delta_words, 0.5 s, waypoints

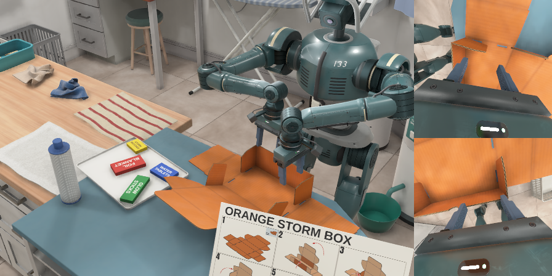R 174 982 1400, -9 99 -8, -67 0 75, 76. L 227 966 1224, 6 100 5, -78 8 -63, 66. Base. Camera 1086, -2 55 83, 100 4 0

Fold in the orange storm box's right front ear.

R down 17 tipaway 1 open 1 L left 52 down 3 near 89 tipnear 3 ccw 3 tipleft 4 open 38 B500500500
